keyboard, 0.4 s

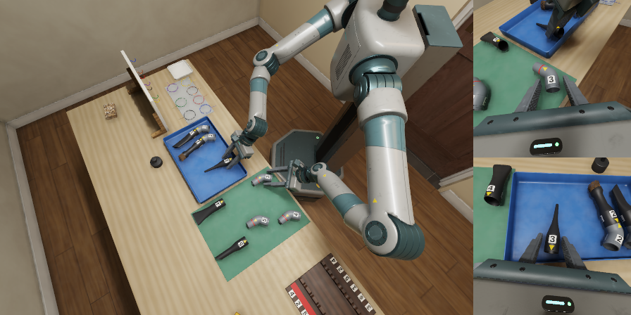R -57 970 434, -52 82 -24, -40 1 92, 51. L 139 969 351, -70 69 19, 25 -1 97, 58. Camera 995, -1 90 43, 100 1 0

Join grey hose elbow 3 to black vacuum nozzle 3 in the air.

R> f1 x40 L> f2 x34
